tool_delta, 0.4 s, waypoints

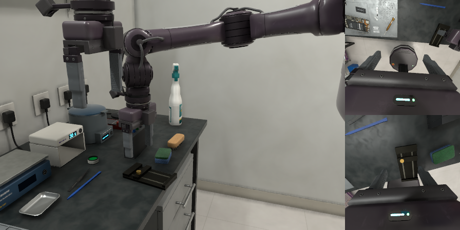R -92 339 726, -1 100 0, 52 0 86, 80. L -129 123 492, 0 100 0, 31 0 95, 110. Camera 444, 0 32 95, 100 -1 0

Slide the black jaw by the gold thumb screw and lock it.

R495503474500499500500 L500500500500500500500
